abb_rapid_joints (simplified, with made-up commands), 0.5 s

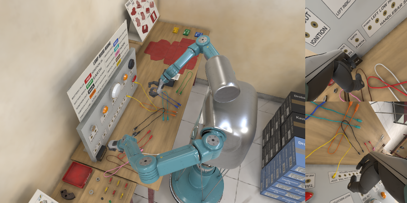R joints 104 60 -117 123 52 -31 -71, 513 -194 207, 92 7 -38, -32 70 -64, 13, tips 18 27 106, 17 67 107, 6 43 74. L joints 93 43 -119 93 43 -43 80, 567 247 75, 1 0 -100, -100 -1 -1, 12, tips 18 -28 106, 17 -66 108, 6 -44 74. Torso joints 357. Base. Camera 151 785 1329, 20 -61 -77, -95 -32 0
T_ROB_R: MoveAbsJ [104.2,60.4,-117.1,122.9,52.4,-30.7,-70.9], v10, fine, tool0;
T_ROB_R: g_MoveTo 13.2;
T_ROB_R: Set_thumb [17.8,26.8,106.4];
T_ROB_R: Set_index [17.3,66.6,107.3];
T_ROB_R: Set_middle [6.5,43.3,74.1];
T_ROB_L: MoveAbsJ [93.0,43.0,-119.3,92.6,42.5,-43.4,80.4], v10, fine, tool0;
T_ROB_L: g_MoveTo 12.1;
T_ROB_L: Set_thumb [17.6,-27.8,106.2];
T_ROB_L: Set_index [17.3,-66.1,107.8];
T_ROB_L: Set_middle [6.4,-43.7,73.8];
Set_torso [356.9];
Set_base [0.0,0.0,0.0];

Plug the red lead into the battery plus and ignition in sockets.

T_ROB_R: MoveAbsJ [96.7,55.6,-108.5,125.1,43.0,-49.0,-41.5], v80, fine, tool0;
T_ROB_R: g_MoveTo 12.5;
T_ROB_R: Set_thumb [17.8,27.8,106.4];
T_ROB_R: Set_index [16.9,66.5,107.2];
T_ROB_R: Set_middle [6.5,43.3,74.3];
T_ROB_L: MoveAbsJ [100.0,40.7,-124.1,93.1,55.1,-41.8,57.3], v60, fine, tool0;
T_ROB_L: Set_thumb [17.5,-27.6,106.2];
T_ROB_L: Set_index [17.1,-65.9,107.7];
T_ROB_L: Set_middle [6.3,-43.8,74.0];
Set_base [0.0,-0.2,0.0];
